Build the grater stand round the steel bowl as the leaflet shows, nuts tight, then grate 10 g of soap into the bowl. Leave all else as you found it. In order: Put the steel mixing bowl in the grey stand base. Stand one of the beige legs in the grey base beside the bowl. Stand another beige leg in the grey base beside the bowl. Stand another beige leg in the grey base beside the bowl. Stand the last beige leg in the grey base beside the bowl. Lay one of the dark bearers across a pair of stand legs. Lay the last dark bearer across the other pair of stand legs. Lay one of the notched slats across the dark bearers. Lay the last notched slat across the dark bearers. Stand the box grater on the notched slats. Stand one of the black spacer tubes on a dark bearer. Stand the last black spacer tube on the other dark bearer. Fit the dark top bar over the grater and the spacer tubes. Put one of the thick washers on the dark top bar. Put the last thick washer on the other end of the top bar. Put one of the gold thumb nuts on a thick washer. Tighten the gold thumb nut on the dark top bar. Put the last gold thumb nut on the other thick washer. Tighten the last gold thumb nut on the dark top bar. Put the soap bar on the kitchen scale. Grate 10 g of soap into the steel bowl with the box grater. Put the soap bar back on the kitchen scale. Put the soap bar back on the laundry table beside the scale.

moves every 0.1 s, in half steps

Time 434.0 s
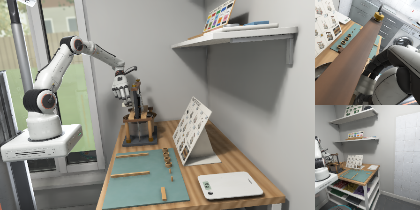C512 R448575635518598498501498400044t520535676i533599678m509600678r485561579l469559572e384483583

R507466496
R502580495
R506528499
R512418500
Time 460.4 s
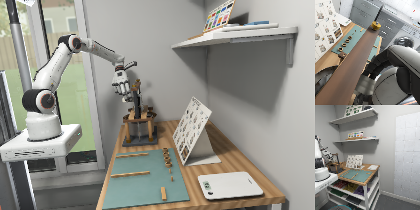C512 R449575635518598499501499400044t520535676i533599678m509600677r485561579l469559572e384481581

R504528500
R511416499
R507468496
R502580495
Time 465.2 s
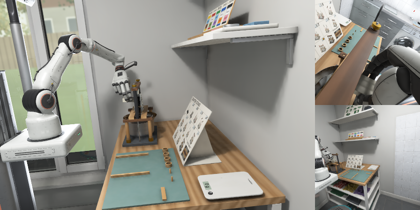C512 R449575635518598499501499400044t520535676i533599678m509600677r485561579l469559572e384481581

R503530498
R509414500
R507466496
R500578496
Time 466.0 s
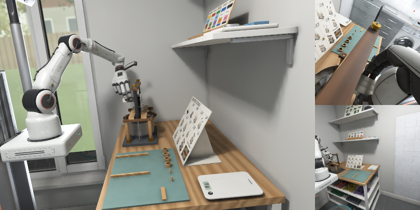C512 R449575635518598499501499400044t520535676i533599678m509600677r485561579l469559572e384481581

R503528498
R509414500
R505466497
R500580496
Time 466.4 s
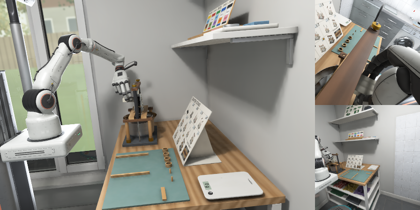C512 R449575635518598499501499400044t520535676i533599678m509600677r485561579l469559572e384481581

R503530498
R509416500
R505466497
R500580496
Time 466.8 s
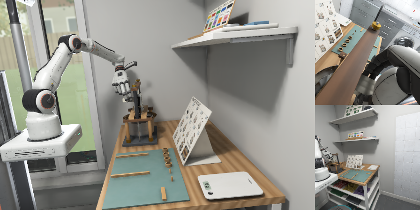C512 R449575635518598499501499400044t520535676i533599678m509600677r485561579l469559572e384481581

R503528498
R509414500
R505466497
R500592496
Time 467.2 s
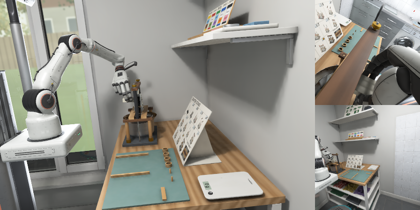C512 R449576635518598499501499400044t520535676i533599678m509600677r485561579l469559572e384481581

R498606497i497481495m500484495
R501538497
hold
hold
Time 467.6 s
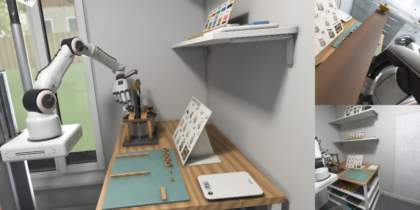C512 R448585635518598499501498400044t519535676i532599678m509600678r485561579l469559572e385485584

hold
R498484497
R492468498
R492440498
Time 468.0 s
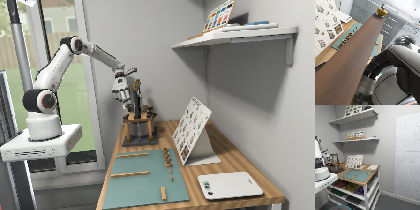C512 R448581635518598499502499400044t520535676i532600678m509600678r485561579l469559572e385483583

R495418498
R501414497
R502432499
R502462499
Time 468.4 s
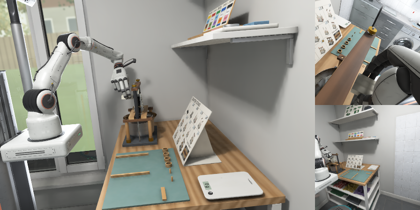C512 R448565635518598500502499400044t520535676i532600678m509600678r485561579l469559572e383480579

hold
hold
hold
R508498498
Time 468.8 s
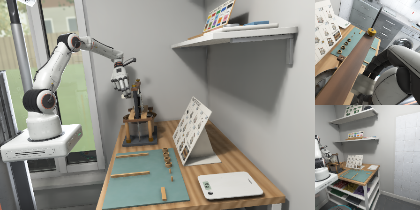C512 R448565635518598499502499400044t520535676i532600678m509600678r485561579l469559572e383480580

R516510496
R510576497
R498622497
R503532498
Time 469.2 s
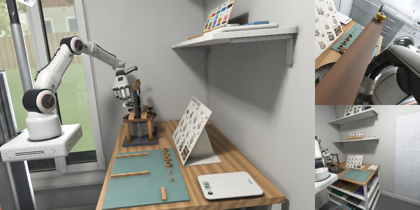C512 R449581635518598498501497400044t519535676i532599678m509600678r485561579l469559572e385484583

R510414497
R507466496
R500580496
R503530498
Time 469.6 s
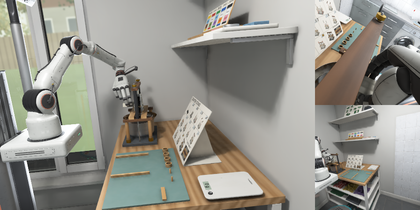C512 R449581635518598498501498400044t519535676i532599678m509600678r485561579l469559572e385483583

R509414500
R507466496
R500580496
R503528498
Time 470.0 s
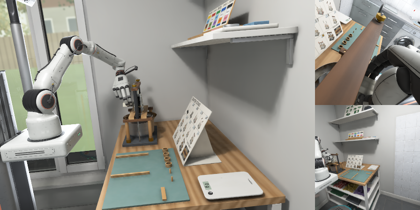C512 R449581635518598498501498400044t519535676i532599678m509600678r485561579l469559572e385483583

R509418500
R507464496
R502578495
R503528498
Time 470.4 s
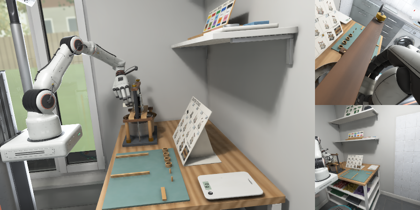C512 R449581635518598498501498400044t519535676i532600678m509600678r485561579l469559572e385483583

R509414500
R505464497
R500578496
R503528498
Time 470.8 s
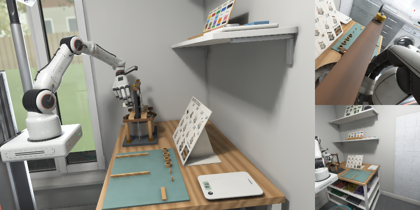C512 R449581635518598498501498400044t519535676i532600678m509600678r485561579l469559572e385483583

R509416500
R507466496
R502580495
R503526498
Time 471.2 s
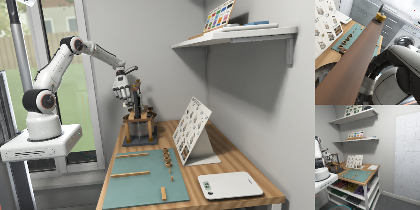C512 R449581635518598498501498400044t519535676i532600678m509600678r485561579l469559572e385483583

R509416500
R505468497
R500580496
R503528498
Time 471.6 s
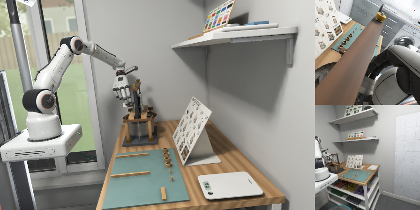C512 R449581635518598498501498400044t519535676i532600678m509600678r485561579l469559572e385483583

R508414498
R506466494
R500580496
R504528500
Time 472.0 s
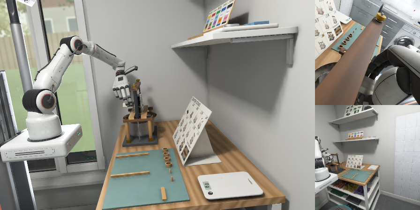C512 R449581635518598498501498400044t519535676i532600678m509600678r485561579l469559572e385483583

R509416500i499482496
R507464496
R500576496
R503526498
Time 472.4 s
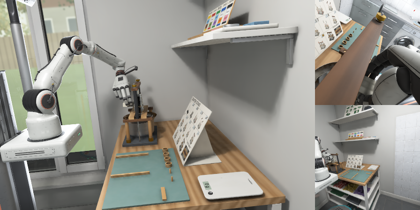C512 R449581635518598498501498400044t519535676i532600678m509600678r485561579l469559572e385483583

R509416500
R507464496
R502578495
R503526498
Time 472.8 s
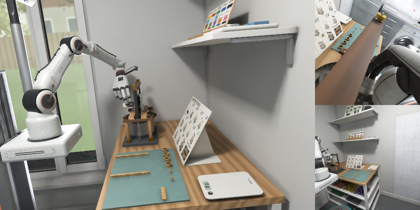C512 R449581635518598498501498400044t519535676i532600678m509600678r485561579l469559572e385483583

R509414500
R507468496
R500580496
R503528498
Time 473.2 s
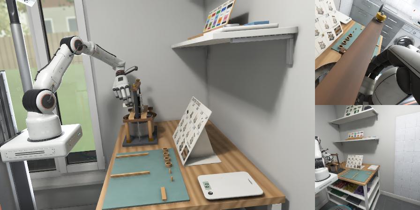C512 R449581635518598498501498400044t519535676i532600678m509600678r485561579l469559572e385483583

R509414500
R507466496
R500580496
R503528498
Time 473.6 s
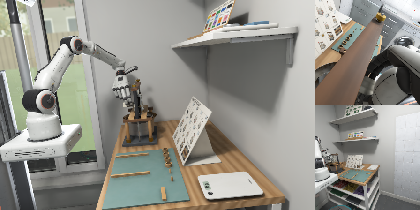C512 R449581635518598498501498400044t519535676i532600678m509600678r485561579l469559572e385483583

R509416500
R507466496
R500578496
R503526498
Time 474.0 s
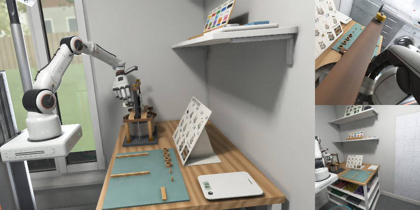C512 R449581635518598498501498400044t519535676i532600678m509600678r485561579l469559572e385483583

R509416500
R507464496
R502578495
R503528498
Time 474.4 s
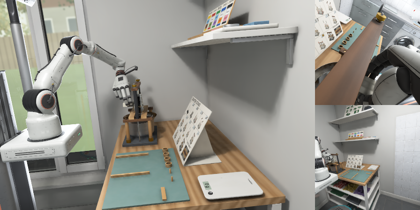C512 R449581635518598498501498400044t519535676i532600678m509600678r485561579l469559572e385483583

R509416500
R505464497
R500578496
R503526498
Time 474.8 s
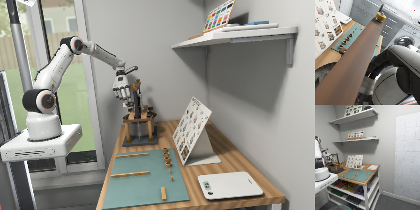C512 R449581635518598498501498400044t519535676i532600678m509600678r485561579l469559572e385483583

R508414498
R507464496
R500580496
R503528498
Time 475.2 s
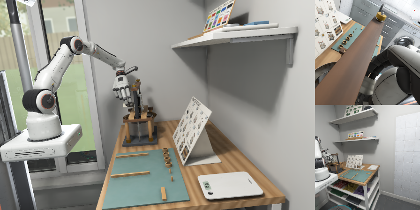C512 R449581635518598498501498400044t519535676i532600678m509600678r485561579l469559572e385484583

R509412500
R505466497
R500578496
R503526498
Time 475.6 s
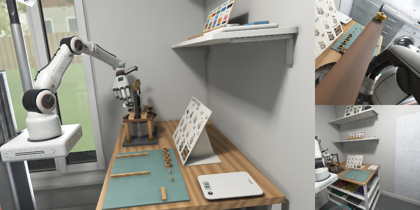C512 R449579635518598499501499400044t519535676i532600678m509600678r485561579l469559572e385484583

R509412500
R505462497
R500578496
R503526498
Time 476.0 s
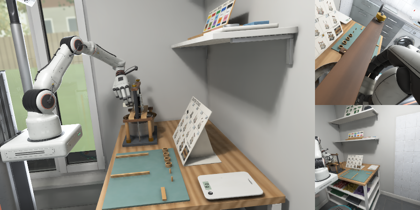C512 R449579635518598499501499400044t519535676i532600678m509600678r485561579l469559572e385483583

R508416498
R504466495t507535489i499481495m499483494
R500576496
R503526498
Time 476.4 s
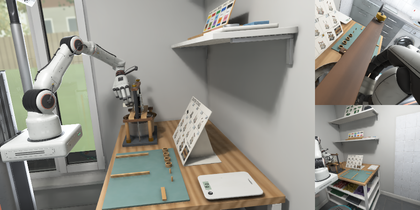C512 R449581635518598498501498400044t520535676i532600678m509600678r485561579l469559572e385483583

R509414500
R505462497
R500590496
R499606498
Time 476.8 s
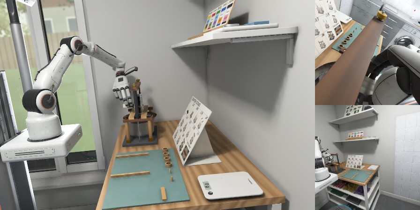C512 R449580635518598499501499400044t519535676i532599678m509600678r485561579l469559572e385484583

R502536499
hold
R504496495
hold
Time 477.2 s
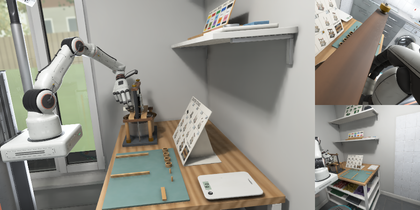C512 R449586635518598499502498400044t519535676i532599678m509600678r485561579l469559572e386485584

R501490497
R496480497
R492460498
R492430498
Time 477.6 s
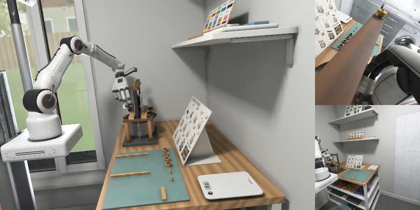C512 R448580635518598499502499400044t521535676i533600678m509599678r485561579l469559572e385483583

R496414497
R501418497
R502440499
R500470500
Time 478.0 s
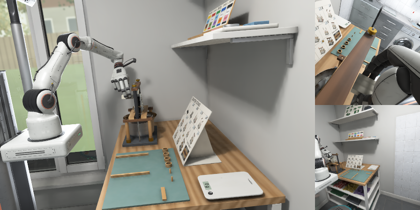C512 R448566635518598499502499400044t521535676i533600678m509599678r485561579l469559572e383480579

R499490498
Rt503536489
hold
R503498498
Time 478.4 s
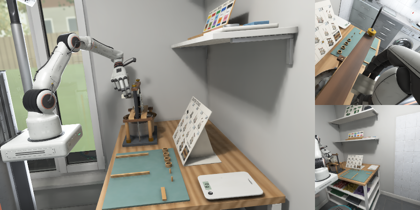C512 R448565635518598499502499400044t520535676i533600678m509599678r485561579l469559572e383480579

R514498497
R517528497
R506600499
R501606497
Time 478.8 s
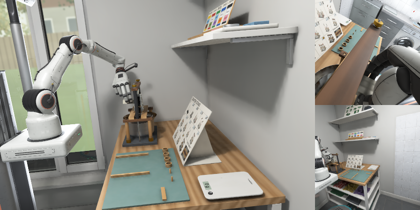C512 R449578635518598498501498400044t519535676i532599678m509600678r485561579l469559572e385483582

R507486496
R511416496
R507506496
R503580496
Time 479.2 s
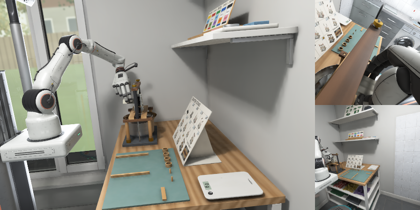C512 R449578635518598499501498400044t519535676i532599678m508600678r485561579l469559572e385482582

R508488498
R511416499
R507506496
R503578496
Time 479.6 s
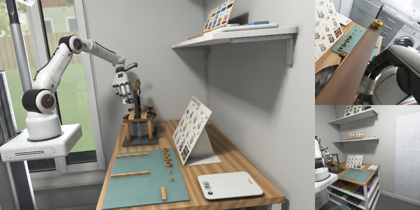C512 R449578635518598499501498400044t519535676i532599678m508600678r485561579l469559572e385482582

R508488498
R511418499
R506508494
R503578496
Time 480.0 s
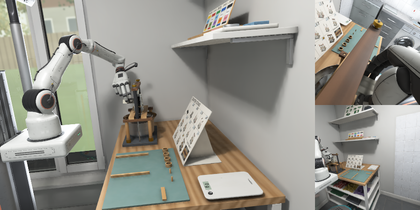C512 R449578634518598499501499400044t519535676i532599678m508600678r485561579l469559572e385482582

R508490498
R511416499
R506508494
R503580496
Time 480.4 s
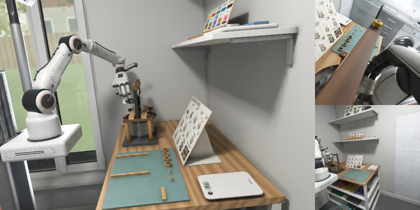C512 R449578634518598499501499400044t519535676i532599678m508600678r485561579l469559572e385482582

R509488500
R511416499
R506508494
R503578496
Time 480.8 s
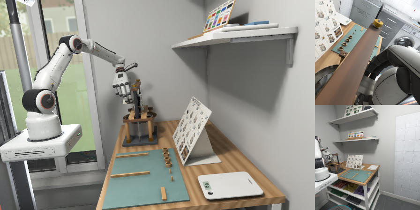C512 R449578634518598499501499400044t519535676i532599678m508600678r485561579l469559572e385482582

R509486500
R511416499t507536489
R506506494
R503578496
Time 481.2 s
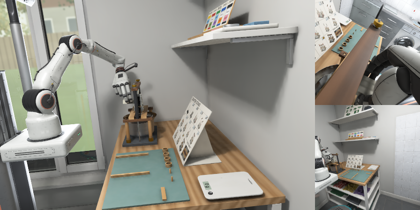C512 R449578634518598499501499400044t519535676i532599678m509600678r485561579l469559572e385482582

R509486500
R511416499
R506510494
R503578496
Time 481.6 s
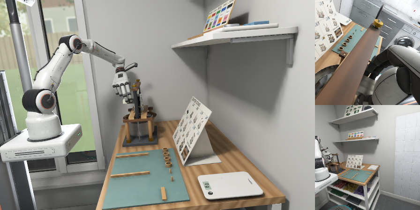C512 R449578635518598499501499400044t519535676i532599678m509600678r485561579l469559572e385482582

R508488498
R511418499
R506508494
R503578496
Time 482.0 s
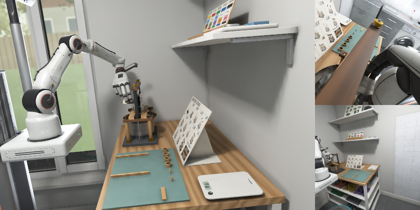C512 R449578634518598499501498400044t519535676i532599678m509600678r485561579l469559572e385482582

R509486500
R511416499
R506510494
R503578496
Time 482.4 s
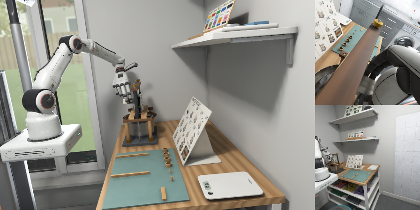C512 R449578635518598499501499400044t519535676i532599678m509600678r485561579l469559572e385482582

R508488498
R511416499
R506506494
R503578496
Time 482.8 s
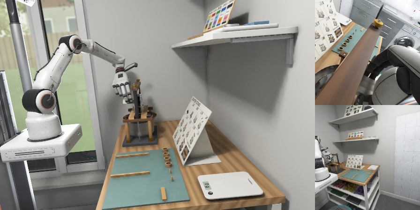C512 R449578634518598499501499400044t519535676i532599678m509600678r485561579l469559572e385482582

R508488498
R511418499
R506508494
R503578496
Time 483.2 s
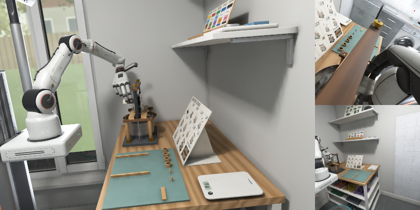C512 R449578634518598499501499400044t519535676i532599678m509600678r485561579l469559572e385482582

R508488498
R511416499
R506508494
R503578496
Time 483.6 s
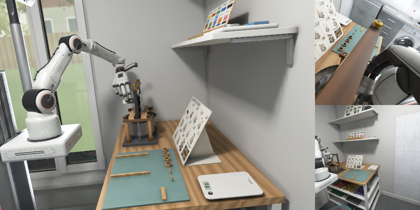C512 R449578634518598499501499400044t519535676i532599678m509600678r485561579l469559572e385482581

R507490501
R511416499
R506506494
R503578496
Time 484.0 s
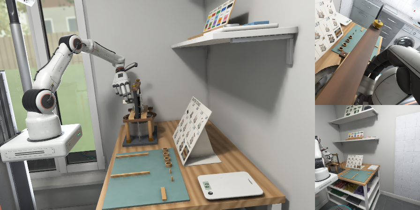C512 R449578634518598499501499400044t519535676i532599678m509600678r485561579l469559572e385482582

R506490499
R511418499
R506506494
R503578496
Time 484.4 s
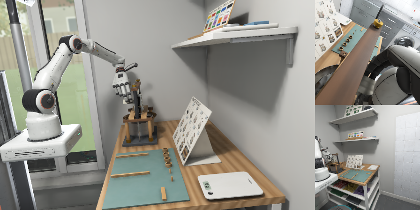C512 R449574635518598500501499400044t519535676i532599678m508600678r485561579l469559572e385482582

R508488498
R511418499
R506506494
R500608496
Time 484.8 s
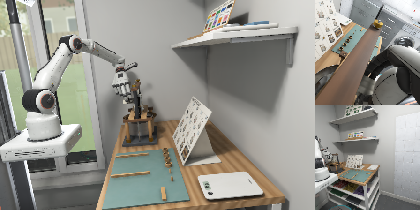C512 R449578635518598499501499400044t519535676i532599678m509600678r485561579l469559572e385482582

R501592497
hold
R505496497
hold
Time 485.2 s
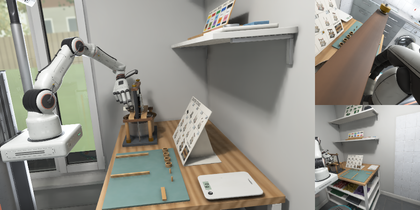C512 R449585635518598499501498400044t519535676i532599678m508600678r485561579l469559572e386485584

hold
R501488497
R495476496
R494448497
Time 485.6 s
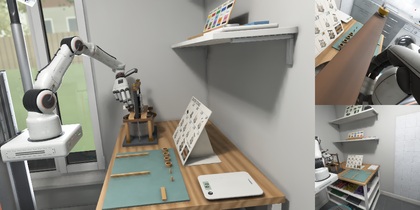C512 R448582635518598499502499400044t521535676i533600678m509599678r485561579l469559572e385484583

R496422497
R499416498
R501428497
R502452499
